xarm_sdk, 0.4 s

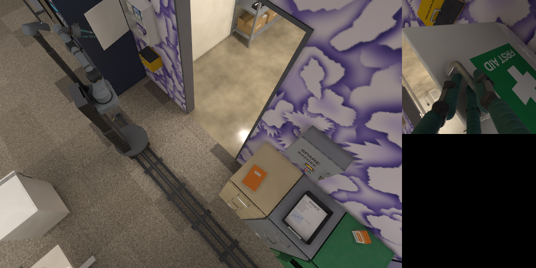R 279 601 277, 87 -16 -46, 19 98 1, 23. Base. Camera 220 -1305 1760, 21 32 -92, 84 -54 1
arm.set_servo_cartesian([279.4, 600.8, 276.9, 178.5, 62.5, 167.8])
arm.set_gripper_position(154)
base.move(0.0, 0.0, 0.0)

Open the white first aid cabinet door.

arm.set_servo_cartesian([269.5, 607.5, 277.8, 180.4, 62.3, 169.7])
arm.set_gripper_position(260)
